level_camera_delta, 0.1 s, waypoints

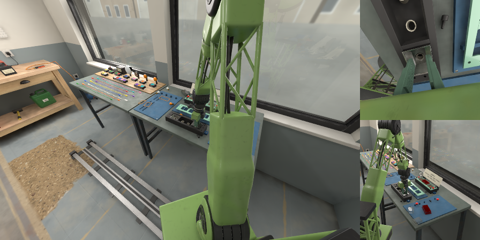R 121 612 619, 0 100 0, 53 0 85, 28. Base. Head -16 42. Camera 1474, 0 67 74, 100 0 0

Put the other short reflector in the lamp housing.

R500511500500500501504 B500500500 E497499
